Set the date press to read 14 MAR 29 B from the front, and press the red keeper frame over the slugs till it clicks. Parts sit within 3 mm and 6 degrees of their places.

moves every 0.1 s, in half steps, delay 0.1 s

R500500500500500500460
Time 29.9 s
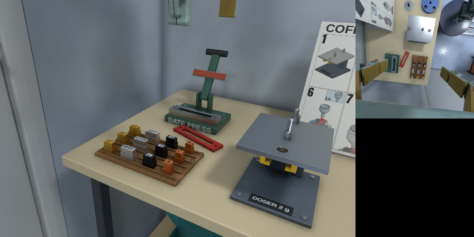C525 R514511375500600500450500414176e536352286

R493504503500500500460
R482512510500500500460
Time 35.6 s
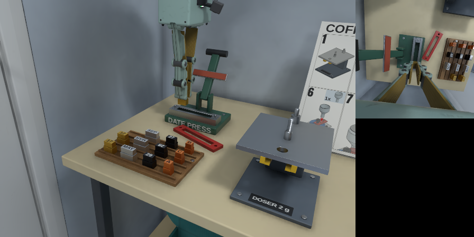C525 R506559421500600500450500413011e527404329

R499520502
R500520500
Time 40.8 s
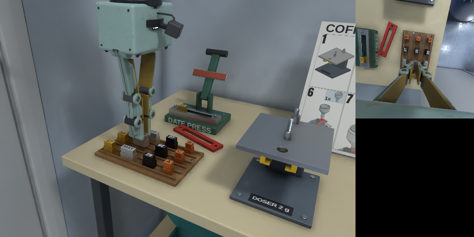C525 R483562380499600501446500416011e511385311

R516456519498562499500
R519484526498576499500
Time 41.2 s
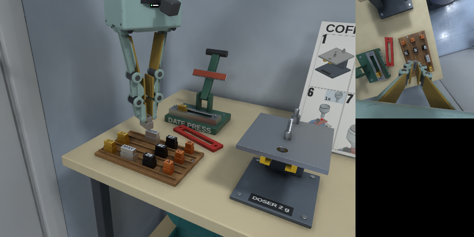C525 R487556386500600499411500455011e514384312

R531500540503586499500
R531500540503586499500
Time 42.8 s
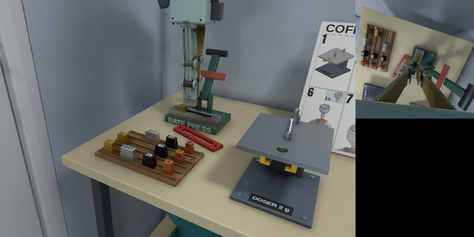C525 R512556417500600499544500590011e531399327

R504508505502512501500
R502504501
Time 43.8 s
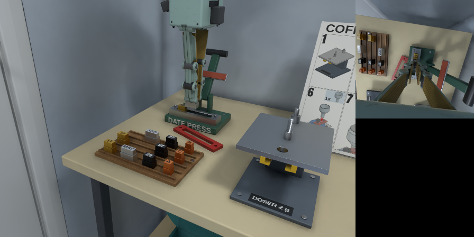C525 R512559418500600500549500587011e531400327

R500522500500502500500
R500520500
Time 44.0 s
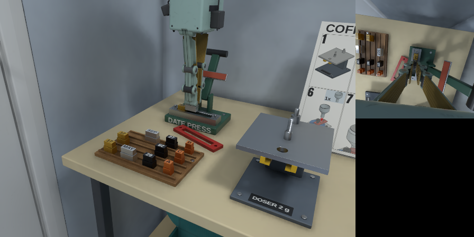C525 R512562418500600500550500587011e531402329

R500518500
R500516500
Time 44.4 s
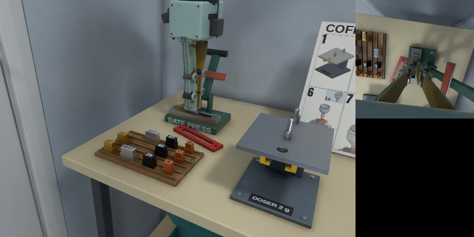C525 R512565418500600500550500587011e531404330

hold
R497502501500500500513
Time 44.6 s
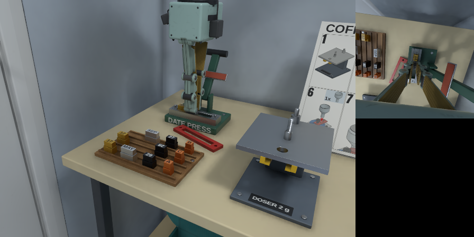C525 R512565418500600500550500587011e530405330

hold
hold
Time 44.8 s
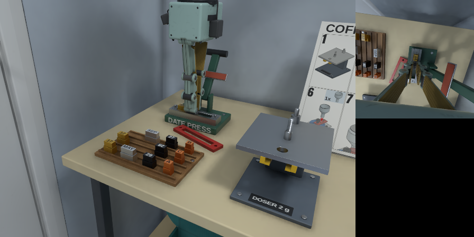C525 R512565418501600499550500587011e530405330

hold
hold
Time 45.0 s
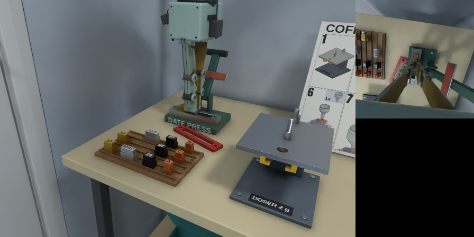C525 R512565418501600499550500587011e530405330

R500502500
R501498498
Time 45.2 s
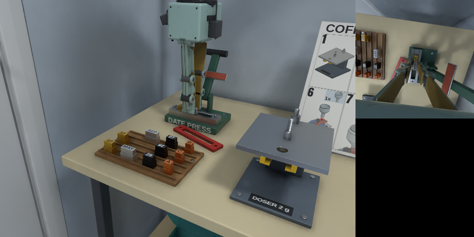C525 R512565418500600499550500587024e530405330

R501486498
R499474497
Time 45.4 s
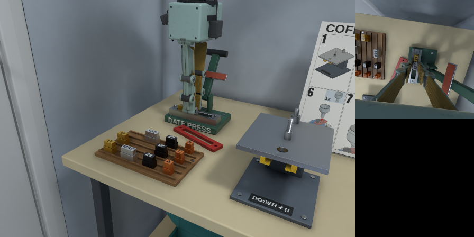C525 R512565418500600499550500587024e530404330

R492472479
R482480453
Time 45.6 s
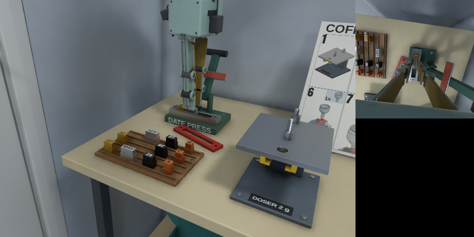C525 R512561416500600500550500587024e530401328

R471488428
R464494414
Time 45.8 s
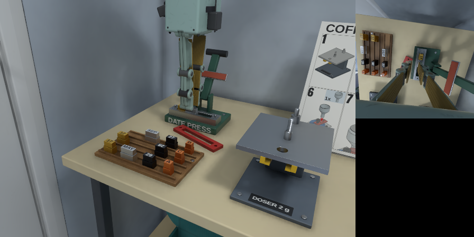C525 R509560409500600500550500587024e528396324

R462498406
R462500406
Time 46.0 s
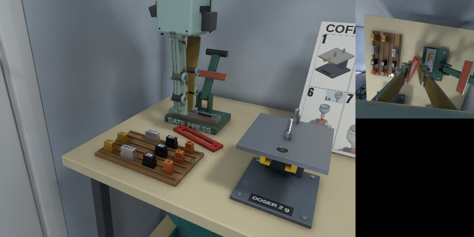C525 R505560399500600501550499587024e525390320

R462500406
R463500404
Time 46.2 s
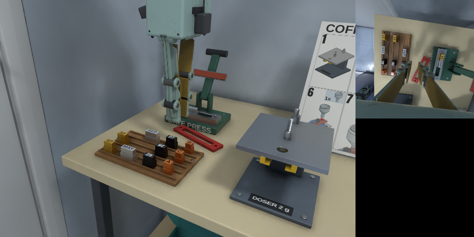C525 R500560389500600501550499587024e522385316

R463498404
R463500407
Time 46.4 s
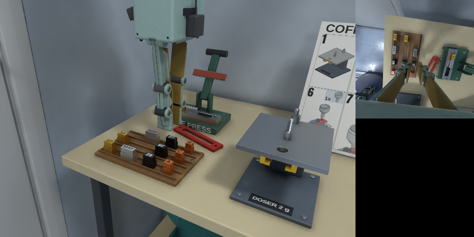C525 R497560379500600501550499587024e519381311

R466502418496498500500
R473508429
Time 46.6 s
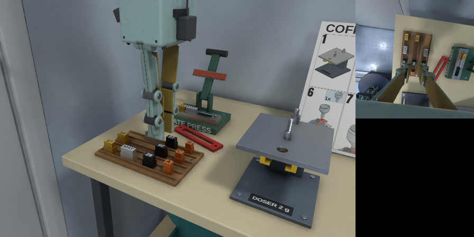C525 R493560370501600501550499587024e515378307

R482516456
R491522480
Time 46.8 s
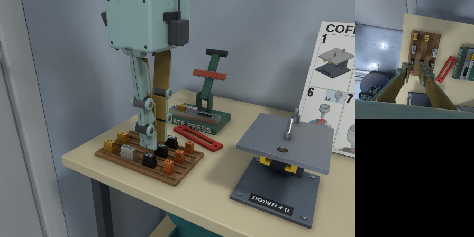C525 R491562364501600501549499587024e513377306

R498518496
hold
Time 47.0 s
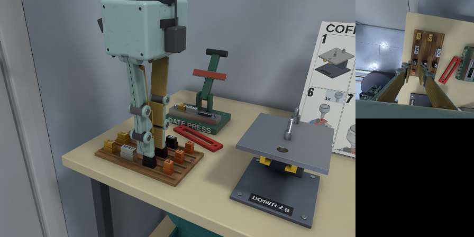C525 R490564363501600500549499587024e513378306

R502498501499500502500
R499500502
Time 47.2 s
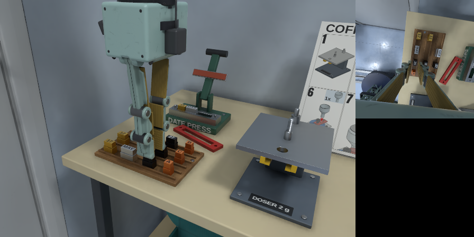C525 R490564364500600500549500587024e513378307

hold
hold
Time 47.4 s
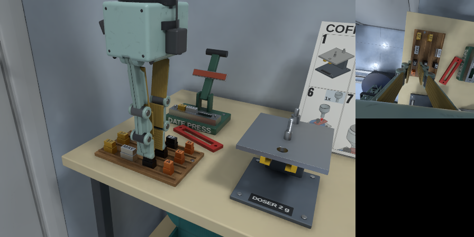C525 R490564364500600500549500587024e513378307

hold
R500508500
R500518500
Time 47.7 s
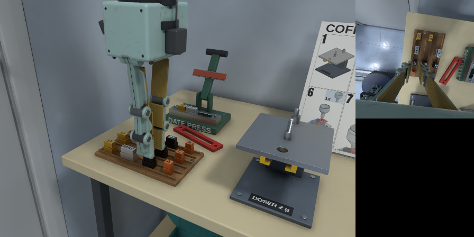C525 R490564364500600500549500587024e513378307

R500522500
R500518500
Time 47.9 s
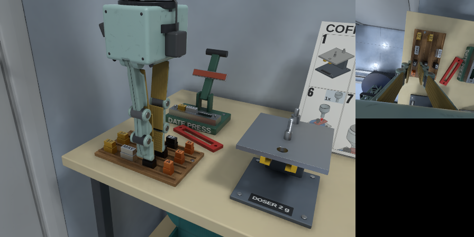C525 R490566364500600499549500587024e512380308

R500510500
R500506500
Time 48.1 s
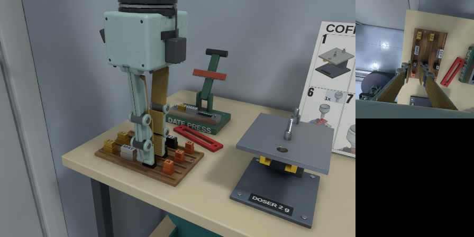C525 R490568364500600499549500587024e512381309

hold
R500500500500500500476
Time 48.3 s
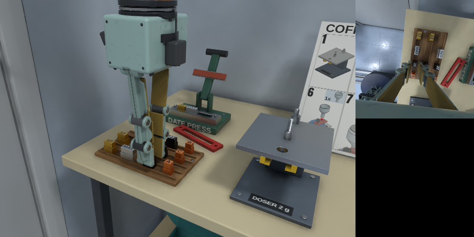C525 R490568364500600499549500587024e512382309

hold
hold
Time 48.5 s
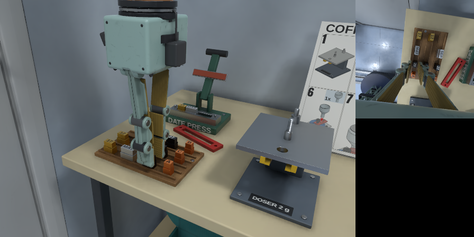C525 R490568364500600499549500587018e512382309

hold
hold
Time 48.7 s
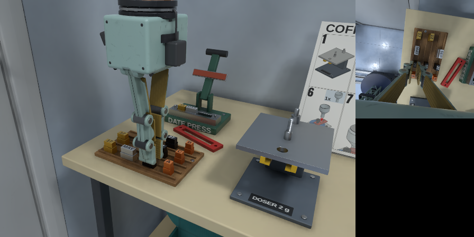C525 R490568364500600499549500587011e512382309

hold
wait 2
R500486500
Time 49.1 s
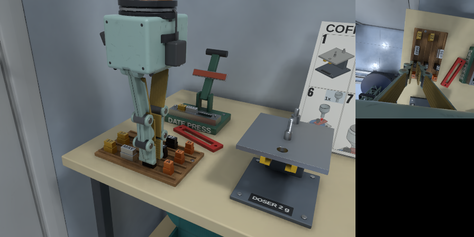C525 R490568364500600499549500587011e512382309

R502468501
R509446512
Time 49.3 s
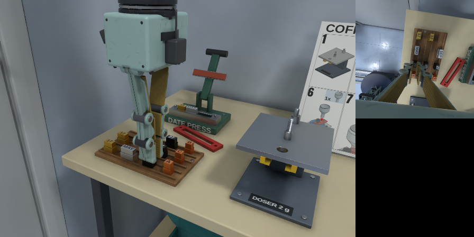C525 R490565364500600500549500587011e513379308

R517440529
R530456554
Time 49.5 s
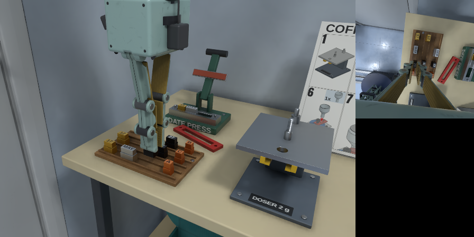C525 R492559366500600500549500587011e515376305

R543480576
R550500590
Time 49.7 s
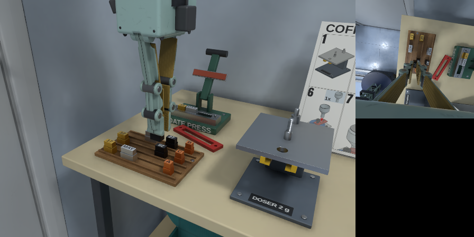C525 R496556374500600499549501587011e519377308

R554502592
R552502591
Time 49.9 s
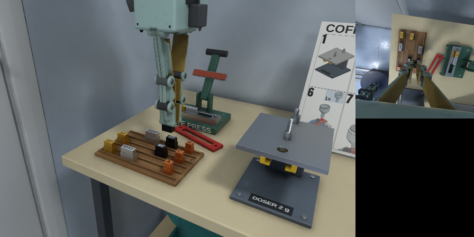C525 R502556384500600498549502587011e523381313

R553502589
R552502591
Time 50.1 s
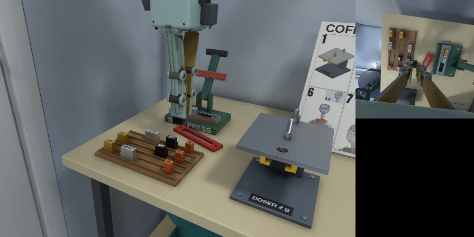C525 R507556393500600497549502587011e527385317

R550502590
R547502583
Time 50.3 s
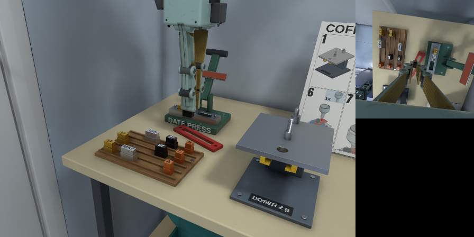C525 R511556400500600498549502587011e529387319

R542502573
R531508549
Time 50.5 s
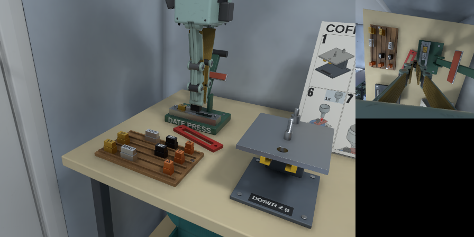C525 R516556409500600497549502587011e533392323

R515512526
R505510508
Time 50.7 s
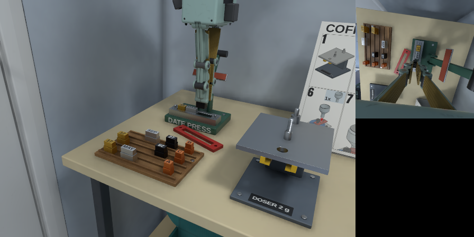C525 R519557413500600498549502587011e535396326

hold
hold
